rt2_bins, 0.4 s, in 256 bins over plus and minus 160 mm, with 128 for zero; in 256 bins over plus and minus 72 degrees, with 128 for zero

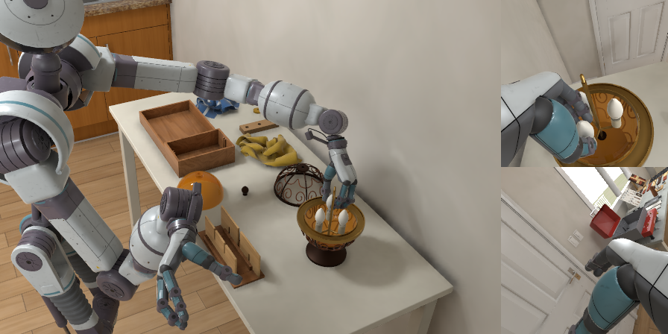R 490 -587 479, 69 -68 -25, -70 -72 0, 119, tips 21 -14 152, 30 130 154, 6 130 155. L 838 73 190, -24 -15 -96, -61 79 3, 24, tips 22 -34 153, 33 -78 154, 8 -79 154. Base. Camera 558 -1369 1379, 1 80 -59, 100 1 2

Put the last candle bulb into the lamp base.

0 128 128 128 128 128 128 0 128 128 128 128 128 128 128 128 128 128 128 128 128 128 128 194 128 132 128 128 125 128 128 125 128 128 128 128
